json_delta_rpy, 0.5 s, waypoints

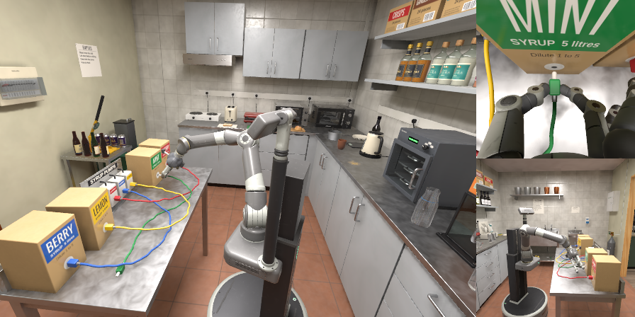R 738 -129 75, 56 11 -82, 24 -97 3, 14, tips 0 -22 175, 30 126 155, 0 16 178, -30 121 160. Base. Camera -214 890 736, 37 -85 -37, -91 -41 4

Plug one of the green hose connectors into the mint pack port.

{"arm": {"position": {"x": 17.6, "y": 5.5, "z": -0.1}, "rotation": {"roll": -0.4, "pitch": -0.2, "yaw": 0.0}, "grip": 0.00, "thumb": {"thumb_x": 0.0, "thumb_y": 35.1, "thumb_z": -18.3}, "index": {"index_x": 0.0, "index_y": 0.0, "index_z": -0.1}, "middle": {"middle_x": 0.0, "middle_y": -49.3, "middle_z": -33.0}, "ring": {"ring_x": 0.0, "ring_y": 5.0, "ring_z": -5.0}}}
